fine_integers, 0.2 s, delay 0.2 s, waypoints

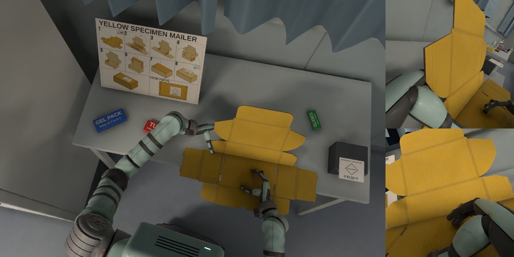R 453 -125 816, 25 86 -45, 97 -22 12, 59, tips 14 3 105, 18 75 106, 3 75 105. L 524 17 886, -40 -81 -42, -92 38 12, 81, tips 13 11 103, 18 -91 104, 3 -89 105. Base. Camera 130 -23 2070, 33 13 -94, 37 -93 0
45254,-12540,81582,-17274,-14821,-11766,5918,1388,346,10489,1750,7549,10563,304,7498,10526,52428,1662,88566,12083,-16741,6182,8060,1276,1062,10321,1761,-9057,10366,307,-8887,10548,0,0,0

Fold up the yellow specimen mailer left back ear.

45353,-12636,81228,-17309,-14798,-11663,6232,1083,234,10472,1745,7552,10561,-16,8042,10573,52234,2671,87096,13877,-16497,5616,8060,1271,1034,10331,1757,-8962,10387,307,-8892,10535,45,6,0
